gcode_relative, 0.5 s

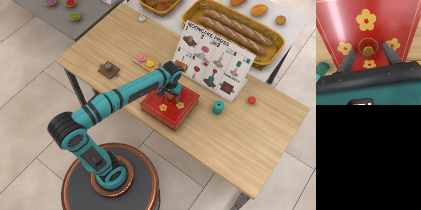R 437 -262 97, 0 0 -100, 21 98 0, 71. Base. Camera -411 -443 1536, 47 14 -87, 25 -97 -2

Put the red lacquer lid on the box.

G91 G1 X-21.2 Y14.3 Z86.9 A0.0 B0.0 C0.0 S109.9
